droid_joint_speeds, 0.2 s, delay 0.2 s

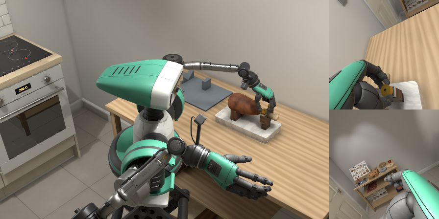R joints 89 123 -33 138 82 -66 119, 347 -399 534, 88 28 -37, 34 -94 8, 96, tips 15 -12 123, 21 106 124, 4 106 125, -13 107 122, -28 104 102. L joints 12 89 -10 100 91 -52 -4, 484 444 155, -1 0 -100, -97 24 1, 18, tips 16 -31 124, 24 -64 125, 5 -64 125, -9 -40 59, -21 -39 53. Torso joints 304. Base. Camera 213 -1267 1325, -10 82 -56, 100 7 -6

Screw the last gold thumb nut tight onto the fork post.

[0.00, 0.00, -0.01, 0.00, 0.00, 0.00, 0.00, 0.00, 0.000, 0.000, 0.000, 0.000, 0.000, 0.000, 0.000, 0.000, 0.000, 0.000, 0.000, 0.000, 0.000, 0.000, 0.000, 1.35, -0.87, -0.53, -1.18, 0.08, -1.62, -2.24, 0.96, -0.001, 0.015, 0.010, 0.004, -0.005, 0.004, -0.001, -0.007, 0.004, -0.005, -0.002, -0.002, 0.000, 0.000, 0.000, 0.000, 0.000, 0.000, 0.00]
